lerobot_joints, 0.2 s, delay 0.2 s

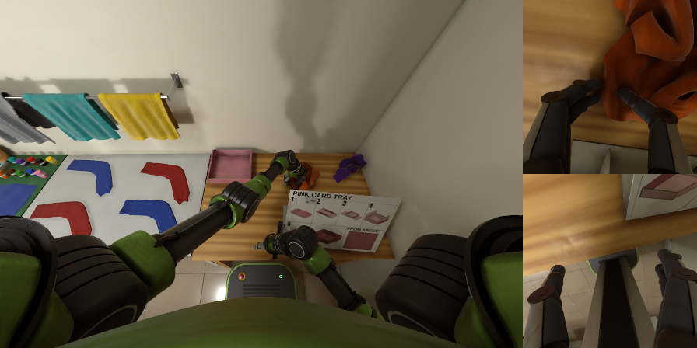R joints -38 -34 138 26 -73 137, 219 -52 109, 0 0 -100, -17 -99 0, 126, tips 0 -75 146, 12 74 147, -12 74 147. L joints -33 43 31 40 -55 107, 587 -181 17, 0 0 -100, 4 -100 0, 25, tips 0 22 145, 12 -21 146, -12 -21 146. Torso joints 657. Base. Head 0 57. Camera 101 -2 869, 54 0 -84, 0 -100 0
{"right_j1.pos": -38.4, "right_j2.pos": -34.4, "right_j3.pos": 138.0, "right_j4.pos": 26.5, "right_j5.pos": -73.4, "right_j6.pos": 137.5, "right_grip.pos": 100, "right_thumb_x.pos": 0.0, "right_thumb_y.pos": -75.1, "right_thumb_z.pos": 145.6, "right_index_x.pos": 11.5, "right_index_y.pos": 73.8, "right_index_z.pos": 146.9, "right_middle_x.pos": -11.5, "right_middle_y.pos": 73.7, "right_middle_z.pos": 146.9, "left_j1.pos": -33.2, "left_j2.pos": 43.1, "left_j3.pos": 30.8, "left_j4.pos": 39.8, "left_j5.pos": -55.2, "left_j6.pos": 107.4, "left_grip.pos": 20, "left_thumb_x.pos": 0.0, "left_thumb_y.pos": 21.6, "left_thumb_z.pos": 145.1, "left_index_x.pos": 11.5, "left_index_y.pos": -20.8, "left_index_z.pos": 146.2, "left_middle_x.pos": -11.5, "left_middle_y.pos": -20.8, "left_middle_z.pos": 146.1, "t1.pos": 657.3, "forward.pos": 0.0, "left.pos": 0.0, "turn_left.pos": 0.0, "pan.pos": 0.0, "tilt.pos": 57.4}

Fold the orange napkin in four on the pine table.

{"right_j1.pos": -38.5, "right_j2.pos": -34.4, "right_j3.pos": 138.1, "right_j4.pos": 26.4, "right_j5.pos": -73.4, "right_j6.pos": 137.5, "right_grip.pos": 100, "right_thumb_x.pos": 0.0, "right_thumb_y.pos": -75.5, "right_thumb_z.pos": 145.6, "right_index_x.pos": 11.5, "right_index_y.pos": 74.0, "right_index_z.pos": 147.1, "right_middle_x.pos": -11.5, "right_middle_y.pos": 73.9, "right_middle_z.pos": 147.2, "left_j1.pos": -33.3, "left_j2.pos": 43.1, "left_j3.pos": 30.5, "left_j4.pos": 39.9, "left_j5.pos": -54.9, "left_j6.pos": 107.2, "left_grip.pos": 0, "left_thumb_x.pos": 0.0, "left_thumb_y.pos": 6.3, "left_thumb_z.pos": 139.8, "left_index_x.pos": 11.5, "left_index_y.pos": -8.3, "left_index_z.pos": 142.7, "left_middle_x.pos": -11.5, "left_middle_y.pos": -8.4, "left_middle_z.pos": 142.6, "t1.pos": 657.2, "forward.pos": -0.1, "left.pos": 0.1, "turn_left.pos": 0.0, "pan.pos": 0.0, "tilt.pos": 57.4}
